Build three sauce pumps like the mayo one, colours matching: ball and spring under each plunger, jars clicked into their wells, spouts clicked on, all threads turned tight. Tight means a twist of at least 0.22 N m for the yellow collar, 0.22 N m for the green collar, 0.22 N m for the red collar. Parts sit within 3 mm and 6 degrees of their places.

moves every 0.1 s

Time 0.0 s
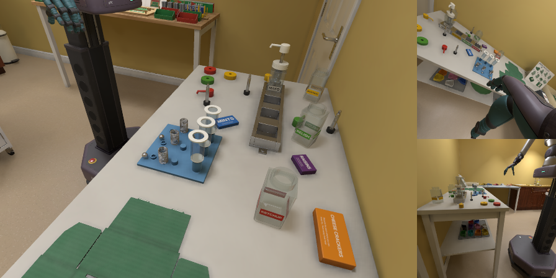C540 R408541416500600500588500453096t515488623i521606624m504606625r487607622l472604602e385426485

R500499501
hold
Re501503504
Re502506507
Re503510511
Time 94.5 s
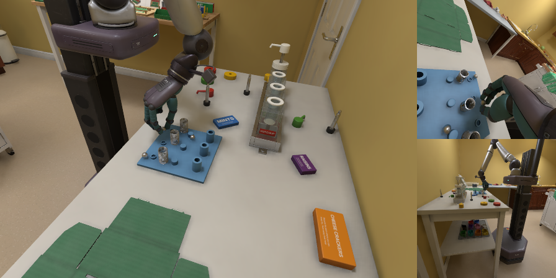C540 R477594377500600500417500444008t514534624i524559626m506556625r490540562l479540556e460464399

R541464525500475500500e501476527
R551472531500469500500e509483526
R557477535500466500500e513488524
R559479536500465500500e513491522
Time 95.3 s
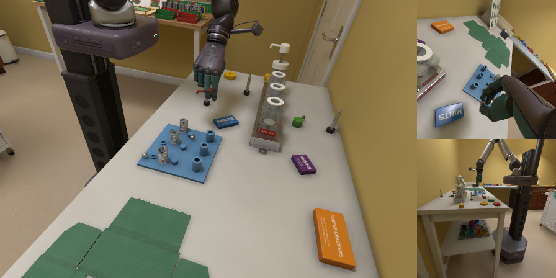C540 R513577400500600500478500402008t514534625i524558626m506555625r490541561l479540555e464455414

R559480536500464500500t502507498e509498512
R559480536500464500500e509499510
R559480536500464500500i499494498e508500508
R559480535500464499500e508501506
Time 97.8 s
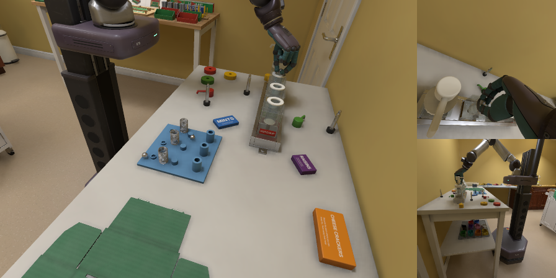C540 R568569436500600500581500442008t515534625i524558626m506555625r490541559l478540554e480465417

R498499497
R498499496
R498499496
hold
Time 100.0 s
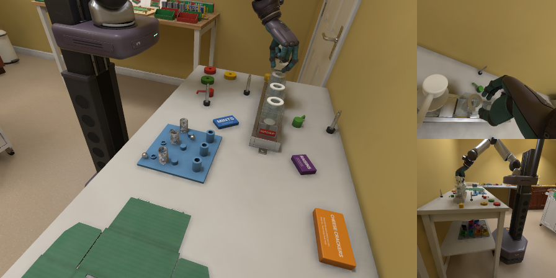C540 R563565431500600500579499439025t515527624i524567625m507567626r490541565l478539559e474460416

R446498462500513500500e464479498
R443502459500514500500e464481498
R442504458500515501500e466483499
R442507459501515501500e469485501
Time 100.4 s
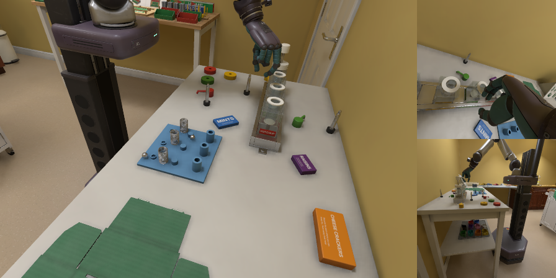C540 R546565417501600500569499427025t515527624i524567625m507567626r490540566l479539559e462454415

R442510459500515501500e471487501
R442511459500515500500e473489500
R442512460500515500500
R442512460500515500500
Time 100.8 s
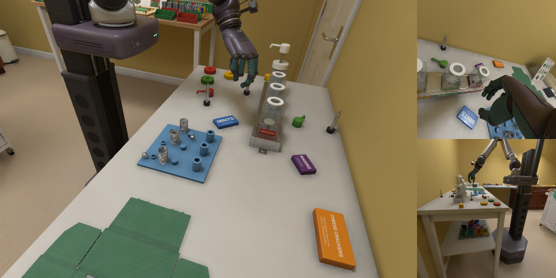C540 R528568403500600500556500417025t515527624i524567625m506567626r490540566l479539559e453450415

R442513460500514500500
R442513459500514500500
R442513459500514500500
R442513460500515500500e479500492
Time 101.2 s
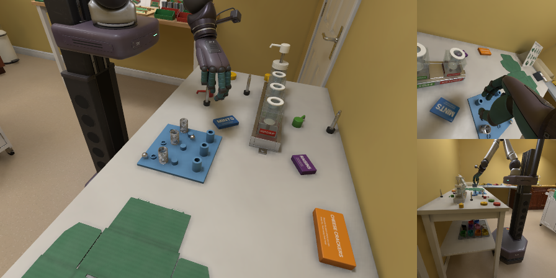C540 R511573389501600500542500409025t515527624i524567625m506567626r490540566l479539559e446448414

R442512460500515501500e479502490
R442513460500515501500
R443512460500515500500
R443513460500514500500
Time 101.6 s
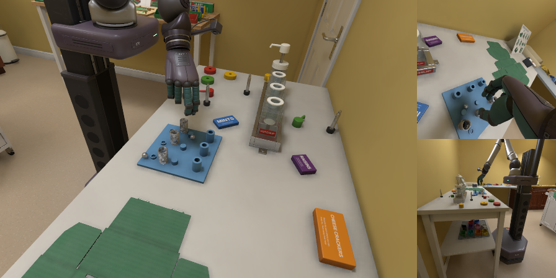C540 R493577375500600500526500403025t515527624i524567625m506567626r490540566l479539559e440449410

R442512460500514500500
R443512461500514500500
R447513463499514500500
R459517472499511500500
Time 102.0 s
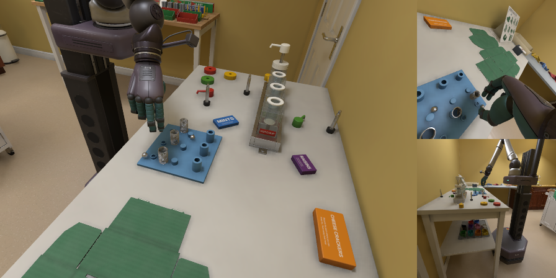C540 R475581362501600501510501401025t515527624i524567625m506567626r490540566l479539559e433451406

R473521481
R486520491
R494516497
R498509500500501501500
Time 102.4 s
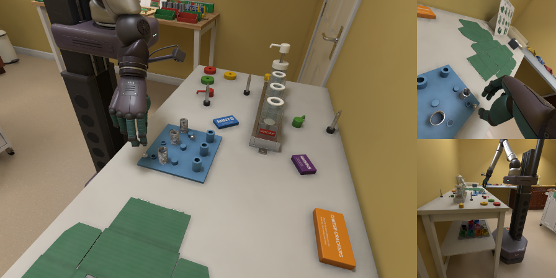C540 R469587357501600500505500400025t515527624i524567625m506567626r490540566l479539559e430456399

hold
hold
hold
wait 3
R500500501
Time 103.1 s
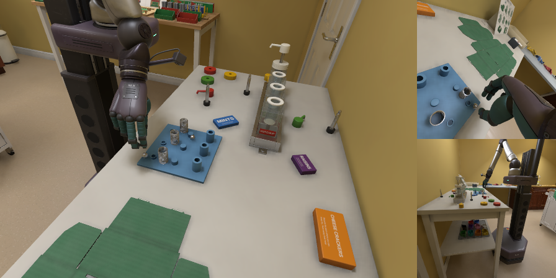C540 R469589357500600500504500400025t515527624i524567625m506567626r490540566l479539559e431457398

hold
hold
R501508500
R501517500
R501527500
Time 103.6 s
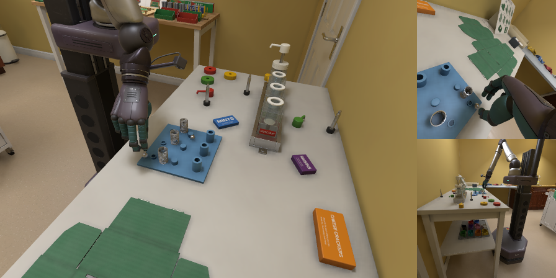C540 R469592356500600500504500400025t515527624i524567625m506567626r490540566l479539559e431459396

R500532500
R500528500499500499500
R500520500
R500511501
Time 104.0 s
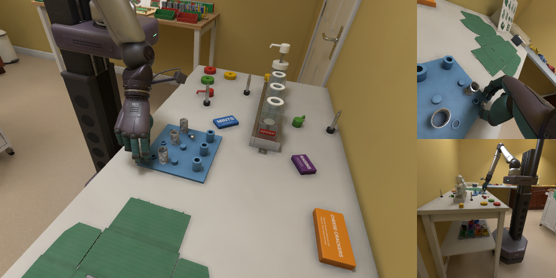C540 R469600356500600500504500400025t515527624i524567625m506567626r490540566l479539559e431467388

hold
hold
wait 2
Rt500504500i500495500m500494499
hold
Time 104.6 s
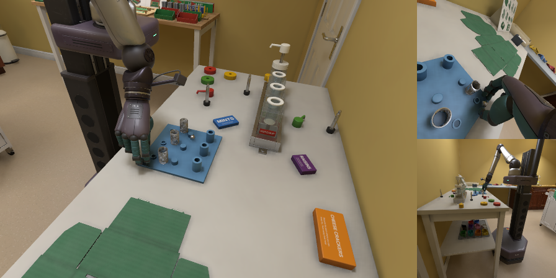C540 R469601356500600500504500400024t515528624i524566625m506566626r490540566l479539559e431469387

Ri500495500
Rt500503500i500495500m500496500
Rt500503500i500495500m500496500
Rt500503500i500495500m500496500
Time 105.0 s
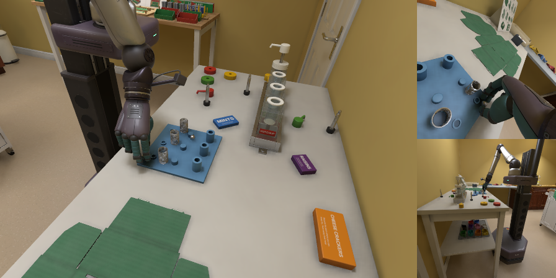C540 R469601356500600500504500400013t515532624i524560625m507560625r490540566l479539559e431469387

Rt500501500i500495500m500501500
Rt500499500i500495500m500501500
Ri500494500
Rt500504499i499499499m500498499
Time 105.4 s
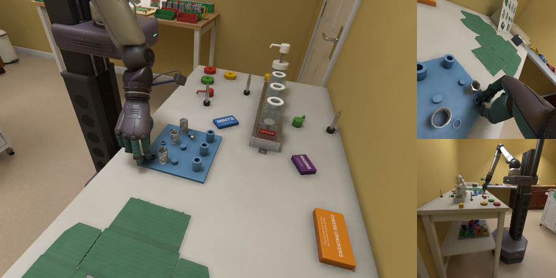C540 R469601356500600500504500400011t515531624i524554626m507560625r490540566l479539559e431468387

Rt500505499i499499499m500497499r500500498l500500498
Rt500506499r500500497
R500495501t500504499i500498499l501500497
R501486501r500500497l501501498
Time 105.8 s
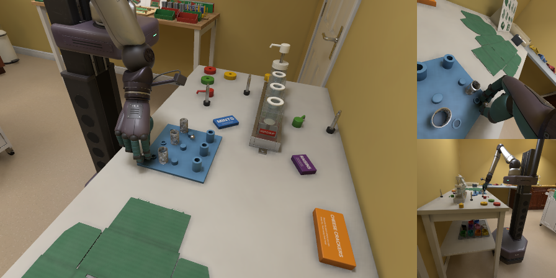C540 R469601356500600500504500400009t515533624i523554625m507560625r490540563l479539557e431468387

R507473503500498500500r500501498
R518460507500496500500i500499500r500501498l500501499
R533456511500493500500
R549461517500489500500
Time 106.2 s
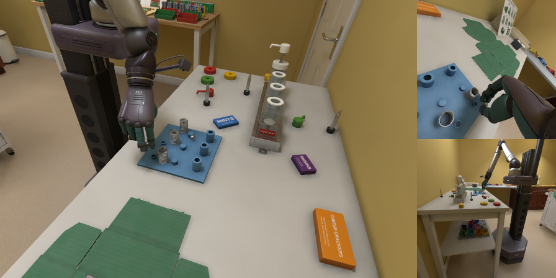C540 R474591358500600500508500400009t515533624i524554625m507560625r490541561l479540555e433459395

R560469520500487500500
R565474522500486500500
R567475522500485500500
R568476522500485500500
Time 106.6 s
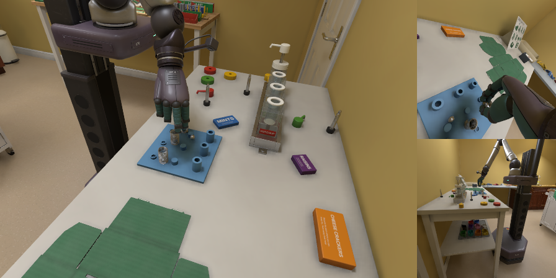C540 R494581365500600500522500403008t515533624i524554625m507560625r490541561l479541555e441454403

R567476522500485500500
R568476522501485499500
R567476522501485499500e518501506
R567475522500485499500e517504502
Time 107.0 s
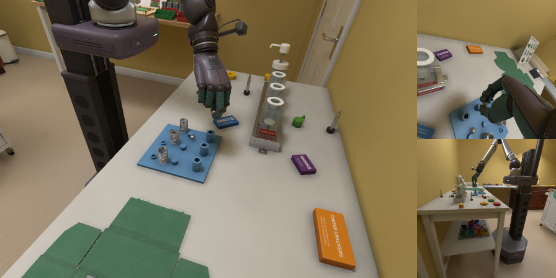C540 R516574373500600500538500408008t515533624i524554625m507560625r490541561l479541555e448453407

R567476523500485500500e518506499
R567476523500486500500m499496499l500500499e520508498
R567478523500486500500e523512495
R567483522500485499500
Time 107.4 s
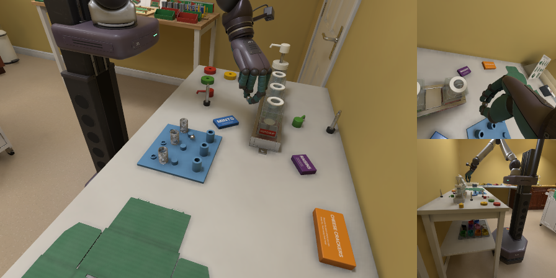C540 R535567380500600500551500414008t515533624i524554625m506559625r490541561l478541555e455455407

R559493520500487499500
R544506515500490499500
R527513509500494500500
R513515505
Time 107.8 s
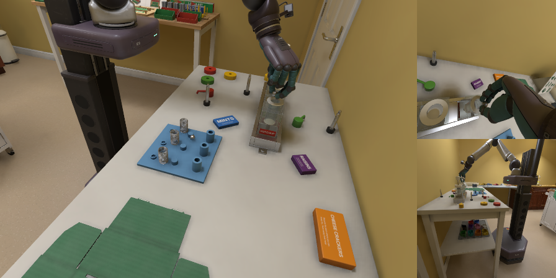C540 R554566387500600500563500422008t515533624i524553625m506559625r490541561l478541554e463461405

R505511502
hold
hold
hold
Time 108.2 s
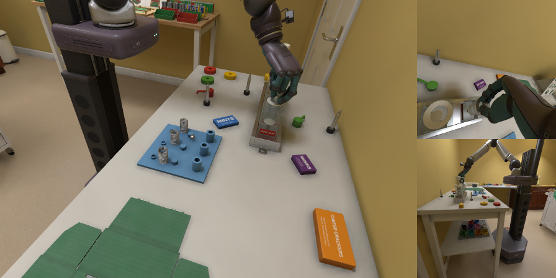C540 R555569387500600500564500423008t515533624i524553625m506559625r490541561l478541554e465463405

hold
hold
hold
R498499500
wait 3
R500500500
R501500500
hold
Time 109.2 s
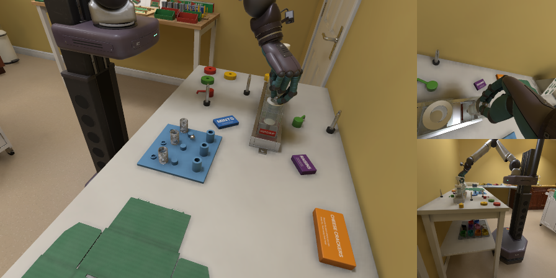C540 R555569387500600500564500423008t515533624i524553625m506559625r490541561l478541554e465463404

hold
hold
Rt499503500i499500500m500498499
Rt500501500i499500500m500499500
Rt500499500i500501500m500501500
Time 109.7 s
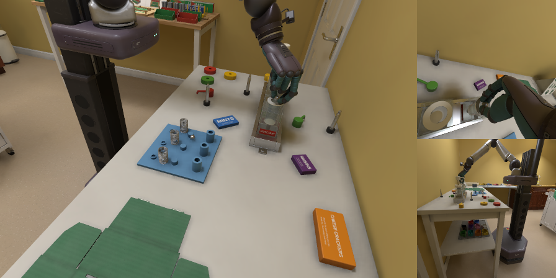C540 R555569387500600500564500423009t515533624i523554625m506559625r490541561l478541554e465463404

Rt500497500i501503500m500503500
Rt500495500i501505500m500505500
Rt500492500i500512500m500508500r500500502l500500502
Rt500491500m500505500r500499503
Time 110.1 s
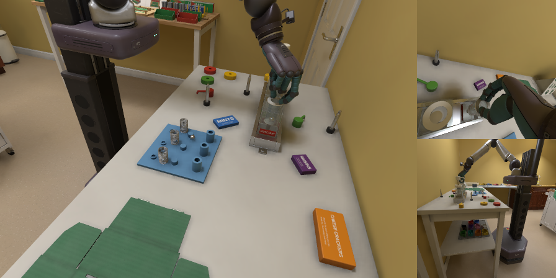C540 R555569387500600500564500423018t515529624i524559625m506564625r490541561l478540555e465463404

Rt500492500
Rt500498500r500500502l500500502
Rt500503500m501501500r500500502
R499498500r500500502
